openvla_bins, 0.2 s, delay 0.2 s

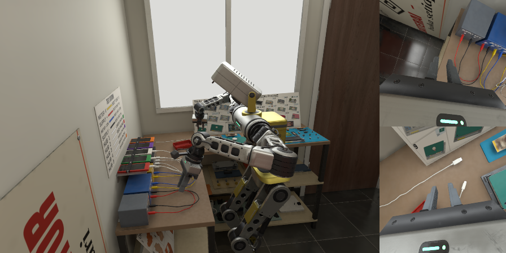R 85 8 1776, 9 66 75, 99 5 -16, 27. L -34 238 916, -37 90 23, -22 -33 92, 21. Base. Camera 740, -6 -94 -34

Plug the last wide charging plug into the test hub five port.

146 127 152 129 156 135 62 128 128 128 128 128 128 48 128 128 128
